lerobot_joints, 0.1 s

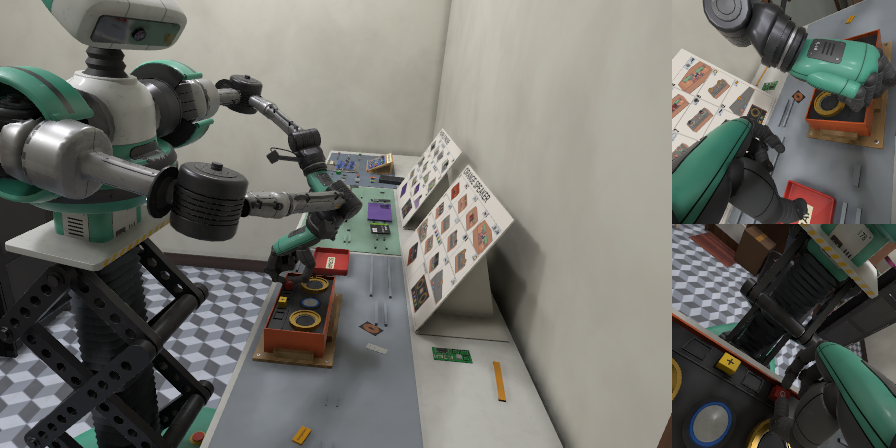R joints 83 4 -98 70 114 -95 -118, 368 52 863, 1 0 -100, -100 -7 -1, 5, tips 18 33 106, 19 59 109, 7 45 63, -10 43 56, -22 42 51. L joints 108 84 -117 131 75 -42 11, 404 212 930, 0 0 -100, -77 64 0, 41, tips 15 -9 125, 15 -85 126, 6 -43 74, -10 -40 66, -21 -39 60. Torso joints 276. Base. Camera 598 -772 1347, -15 92 -37, 98 18 5
{"right_j1.pos": 83.3, "right_j2.pos": 3.6, "right_j3.pos": -98.0, "right_j4.pos": 69.7, "right_j5.pos": 114.1, "right_j6.pos": -95.2, "right_j7.pos": -118.3, "right_grip.pos": 5, "right_thumb_x.pos": 17.9, "right_thumb_y.pos": 32.7, "right_thumb_z.pos": 106.2, "right_index_x.pos": 19.2, "right_index_y.pos": 59.2, "right_index_z.pos": 108.5, "right_middle_x.pos": 6.6, "right_middle_y.pos": 45.2, "right_middle_z.pos": 62.7, "right_ring_x.pos": -10.0, "right_ring_y.pos": 42.6, "right_ring_z.pos": 56.0, "right_little_x.pos": -21.9, "right_little_y.pos": 42.2, "right_little_z.pos": 51.0, "left_j1.pos": 107.5, "left_j2.pos": 83.7, "left_j3.pos": -116.6, "left_j4.pos": 130.8, "left_j5.pos": 74.7, "left_j6.pos": -41.6, "left_j7.pos": 11.4, "left_grip.pos": 42, "left_thumb_x.pos": 15.2, "left_thumb_y.pos": -8.6, "left_thumb_z.pos": 124.7, "left_index_x.pos": 14.9, "left_index_y.pos": -85.0, "left_index_z.pos": 125.5, "left_middle_x.pos": 6.3, "left_middle_y.pos": -43.5, "left_middle_z.pos": 73.8, "left_ring_x.pos": -9.6, "left_ring_y.pos": -40.2, "left_ring_z.pos": 65.8, "left_little_x.pos": -21.5, "left_little_y.pos": -38.7, "left_little_z.pos": 59.6, "t1.pos": 276.3, "forward.pos": 0.0, "left.pos": 0.0, "turn_left.pos": 0.0}

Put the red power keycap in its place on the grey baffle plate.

{"right_j1.pos": 83.3, "right_j2.pos": 3.6, "right_j3.pos": -98.0, "right_j4.pos": 69.7, "right_j5.pos": 114.1, "right_j6.pos": -95.2, "right_j7.pos": -118.3, "right_grip.pos": 10, "right_thumb_x.pos": 17.9, "right_thumb_y.pos": 29.7, "right_thumb_z.pos": 106.2, "right_index_x.pos": 18.6, "right_index_y.pos": 63.2, "right_index_z.pos": 108.0, "right_middle_x.pos": 6.6, "right_middle_y.pos": 44.7, "right_middle_z.pos": 64.1, "right_ring_x.pos": -10.4, "right_ring_y.pos": 42.1, "right_ring_z.pos": 56.6, "right_little_x.pos": -21.2, "right_little_y.pos": 41.3, "right_little_z.pos": 51.6, "left_j1.pos": 107.5, "left_j2.pos": 83.7, "left_j3.pos": -116.6, "left_j4.pos": 130.8, "left_j5.pos": 74.7, "left_j6.pos": -41.6, "left_j7.pos": 11.4, "left_grip.pos": 42, "left_thumb_x.pos": 15.0, "left_thumb_y.pos": -8.5, "left_thumb_z.pos": 124.7, "left_index_x.pos": 14.9, "left_index_y.pos": -85.6, "left_index_z.pos": 125.5, "left_middle_x.pos": 6.3, "left_middle_y.pos": -43.5, "left_middle_z.pos": 73.9, "left_ring_x.pos": -9.6, "left_ring_y.pos": -40.2, "left_ring_z.pos": 65.9, "left_little_x.pos": -21.0, "left_little_y.pos": -38.8, "left_little_z.pos": 59.1, "t1.pos": 276.3, "forward.pos": 0.0, "left.pos": 0.0, "turn_left.pos": 0.0}
